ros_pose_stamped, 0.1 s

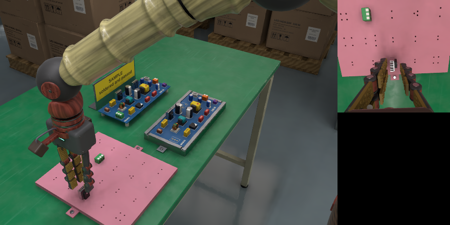R 664 425 69, 0 0 -100, -98 -18 0, 27. Camera 169 679 659, 53 -60 -60, -74 -67 1
pose: {position: {x: 0.6639, y: 0.4253, z: 0.0690}, orientation: {x: 0.767, y: -0.642, z: 0.000, w: 0.002}}
gripper: {position: 0.0265}

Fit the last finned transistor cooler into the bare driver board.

pose: {position: {x: 0.6640, y: 0.4255, z: 0.0531}, orientation: {x: 0.766, y: -0.642, z: -0.001, w: 0.002}}
